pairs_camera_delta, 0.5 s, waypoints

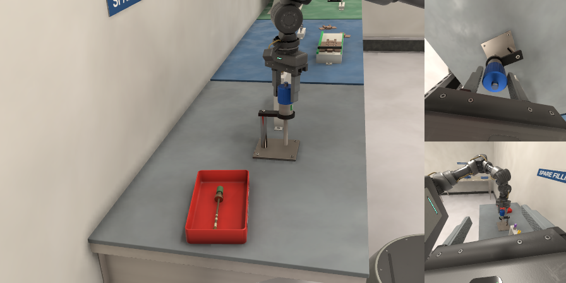R 402 -528 1482, -40 56 -72, -91 -33 24, 110. L 199 -127 1318, 6 89 45, -63 -31 71, 52. Camera 662, -6 -89 -45

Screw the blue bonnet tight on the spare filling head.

R: position x=+0 y=+0 z=+0 | L: position x=+0 y=+0 z=+0 rotation rx=-3.9 ry=-55.4 rz=-27.7
